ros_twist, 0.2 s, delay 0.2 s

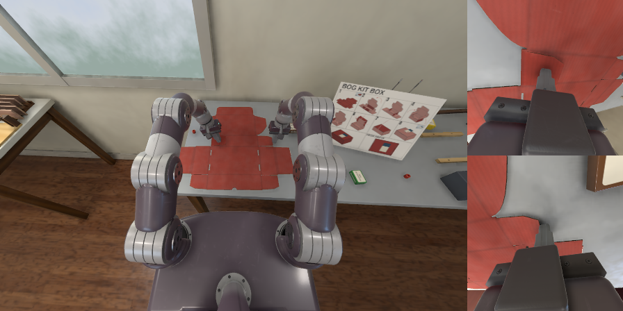R 567 -222 16, 0 5 -100, -1 -100 -5, 0. L 568 80 21, 0 -33 -94, 0 -94 33, 0. Base. Head 0 57. Camera 12 -2 716, 54 0 -84, 0 -100 0

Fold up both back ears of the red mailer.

right_twist: {linear: {x: -0.004, y: 0.065, z: 0.083}, angular: {x: 0.59, y: -0.20, z: -0.05}}
right_gripper: {position: 0.000}
left_twist: {linear: {x: 0.000, y: 0.000, z: 0.000}, angular: {x: 0.00, y: 0.00, z: 0.00}}
left_gripper: {position: 0.000}
cmd_vel: {linear: {x: 0.000, y: 0.000}, angular: {z: 0.00}}
head: {pan: 0.00, tilt: 0.00}
